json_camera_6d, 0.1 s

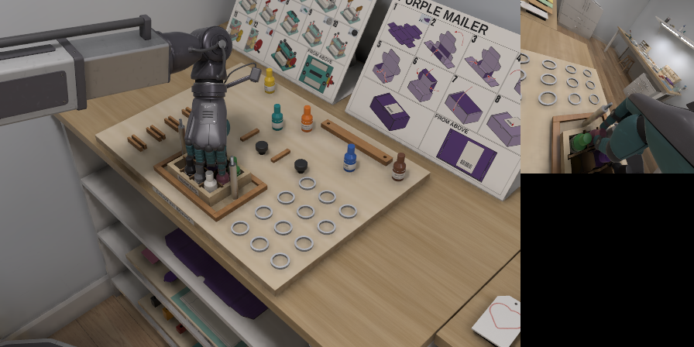R -80 -15 1190, 2 72 70, -5 70 -72, 0, tips 21 35 123, 22 60 122, 5 29 74, -9 31 82, -18 33 72. Base. Camera 868, -3 -74 -67
{"arm": {"position": [-0.080, -0.015, 1.190], "rotation": [0.998, 0.019, -0.055, -0.053, 0.697, -0.715], "gripper": 0.000, "thumb": [0.021, 0.035, 0.123], "index": [0.022, 0.060, 0.122], "middle": [0.005, 0.029, 0.074], "ring": [-0.009, 0.031, 0.082], "little": [-0.018, 0.033, 0.072]}, "base": [0.000, 0.000, 0.000]}

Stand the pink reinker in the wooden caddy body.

{"arm": {"position": [-0.080, -0.015, 1.191], "rotation": [0.998, 0.020, -0.055, -0.053, 0.697, -0.715], "gripper": 0.007, "thumb": [0.026, 0.024, 0.122], "index": [0.022, 0.064, 0.123], "middle": [0.005, 0.029, 0.075], "ring": [-0.009, 0.031, 0.081], "little": [-0.018, 0.033, 0.072]}, "base": [0.000, 0.000, 0.000]}
